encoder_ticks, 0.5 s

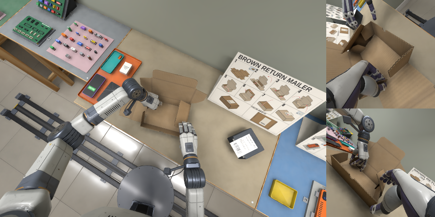R joints -22 7 -12 128 6 -37 -4, 441 -113 884, 49 16 -85, 82 25 52, 78, tips 15 0 124, 20 94 125, 4 93 125, -12 94 122, -28 95 107. L joints 42 21 -50 79 59 -76 -62, 561 88 824, 19 22 -96, 10 97 24, 0, tips 18 -37 124, 22 -52 126, 4 -50 126, -18 -105 125, -28 -49 110. Torso joints 751. Base. Camera 303 -37 1645, 30 5 -95, 24 -97 2
1800,2131,1907,3506,2119,1623,2002,78,15,0,124,20,94,125,4,93,125,-12,94,122,-28,95,107,2531,2292,1478,2945,2725,1182,1342,0,18,-37,124,22,-52,126,4,-50,126,-18,-105,125,-28,-49,110,751,0,0,2048

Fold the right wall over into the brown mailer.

1827,2167,1892,3484,2126,1627,2027,57,15,11,124,21,83,126,4,81,125,-12,83,122,-28,84,109,2538,2277,1466,2909,2715,1178,1338,0,20,-51,120,21,-44,123,4,-48,126,-20,-110,123,-28,-49,110,750,0,0,2048
